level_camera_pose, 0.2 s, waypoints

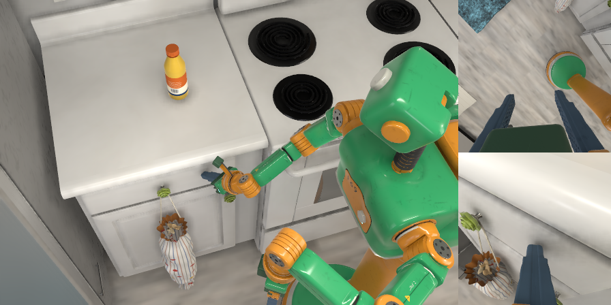R -86 1380 805, -56 64 52, 69 1 73, 0. L 86 1029 328, 0 100 1, 32 -1 95, 57. Camera 1450, -1 84 54, 100 1 0
R479845451444564552569501573000 L522757332500600501532499595057

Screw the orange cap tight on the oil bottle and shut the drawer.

R480844448444564553569501573000 L522757333500600501532500595057
